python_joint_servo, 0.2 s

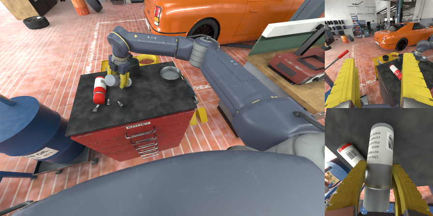R joints 84 11 -83 86 -121 87 93, 622 118 102, 9 36 -93, -68 -66 -32, 61. L joints 4 60 60 125 -109 85 -23, 420 532 445, 93 -37 -7, -37 -93 3, 110. Camera 89 -17 538, 55 -14 -83, -24 -97 0
right.servo_j([1.465, 0.186, -1.455, 1.501, -2.120, 1.526, 1.625])
right.gripper.move(0.061)
left.servo_j([0.068, 1.046, 1.042, 2.180, -1.908, 1.486, -0.401])
left.gripper.move(0.110)

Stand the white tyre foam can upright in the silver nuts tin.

right.servo_j([1.421, 0.206, -1.388, 1.495, -2.123, 1.491, 1.742])
right.gripper.move(0.046)
